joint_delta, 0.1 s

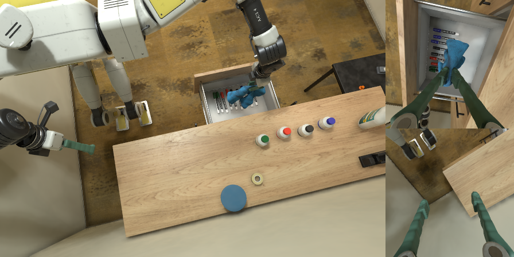R joints 165 6 -92 105 -73 35 -142, 446 30 527, 5 12 -99, 36 93 13, 103. L joints 50 117 -54 97 -52 21 -1, 278 775 277, -2 1 -100, 100 2 -2, 4. Torso joints 335. Camera 629 394 1238, -21 5 -98, 22 97 0

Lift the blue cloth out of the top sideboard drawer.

R475520510534510450598497 L498544548503450549504496
